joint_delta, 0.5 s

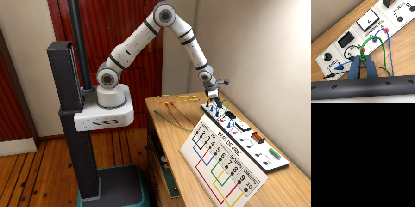R joints 8 38 109 25 4 -4, 671 -80 171, 49 -4 -87, -43 -88 -20, 12. Torso joints 574. Base. Camera 86 -1037 817, 18 83 -53, 98 -20 2

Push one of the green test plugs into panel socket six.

R541596381448363470488 B500500500
